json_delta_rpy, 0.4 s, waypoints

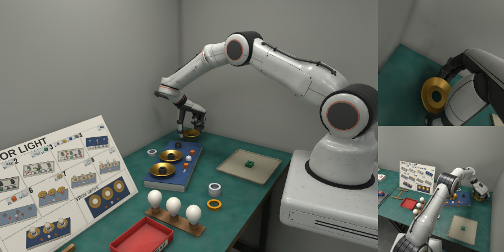R 684 -394 44, -1 -1 -100, -35 -94 1, 88, tips 21 10 177, 34 119 178, 9 120 178, -14 60 83, -30 58 76. Base. Camera 151 775 594, 39 -84 -37, -91 -41 -1

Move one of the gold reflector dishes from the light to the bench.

{"arm": {"position": {"x": 1.2, "y": -1.0, "z": -22.5}, "rotation": {"roll": 0.1, "pitch": 0.3, "yaw": 0.1}, "grip": 0.54, "thumb": {"thumb_x": 0.0, "thumb_y": 5.5, "thumb_z": 0.1}, "index": {"index_x": -0.3, "index_y": -2.5, "index_z": 0.0}, "middle": {"middle_x": 0.0, "middle_y": -2.8, "middle_z": -0.2}, "ring": {"ring_x": -0.1, "ring_y": 0.3, "ring_z": -0.2}, "little": {"little_x": 0.5, "little_y": -0.3, "little_z": 0.7}}, "base": {"forward": -0.1, "left": -0.1, "turn_left": 0.0}}
